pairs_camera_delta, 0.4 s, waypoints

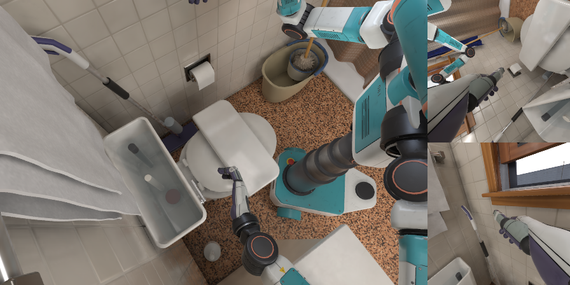R -29 -351 661, -54 71 46, -77 -63 7, 0, tips 65 96 79, 23 89 110, 5 93 116, -13 87 111, -33 77 96. L 1 123 697, -81 -25 53, -51 75 -42, 0, tips 65 -96 80, 23 -89 109, 5 -93 116, -13 -87 111, -33 -77 96. Camera 1177, 0 -32 -95

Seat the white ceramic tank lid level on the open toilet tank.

R: position x=+0 y=+0 z=+0 index index_x=+0 index_y=+0 index_z=+0 middle middle_x=+0 middle_y=+0 middle_z=+1 ring ring_x=+0 ring_y=+1 ring_z=+0 little little_x=+0 little_y=+0 little_z=+1 | L: position x=+51 y=-14 z=+61 rotation rx=-9.9 ry=+11.8 rz=+19.5 index index_x=+0 index_y=-1 index_z=+1 middle middle_x=+0 middle_y=+0 middle_z=+0 ring ring_x=+0 ring_y=+0 ring_z=+0 little little_x=+0 little_y=+0 little_z=+0
